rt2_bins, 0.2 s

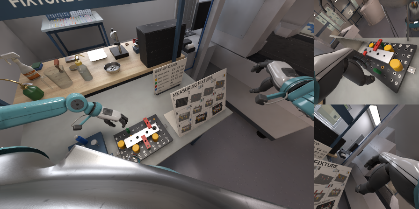R 502 -269 384, 56 0 -83, 83 0 56, 65, tips 15 6 125, 24 87 125, 7 87 126. L 290 280 137, 0 -1 -100, -35 93 -1, 33, tips 15 -23 124, 24 -71 125, 6 -71 125. Base. Head 14 53. Camera 97 18 660, 58 15 -80, 25 -97 0

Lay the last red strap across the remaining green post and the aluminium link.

0 128 128 128 128 128 128 80 128 128 128 128 128 128 128 128 128 141 159 118 128 129 143 167 128 128 128 128 128 128 128 128 128 128 128 128 128 128
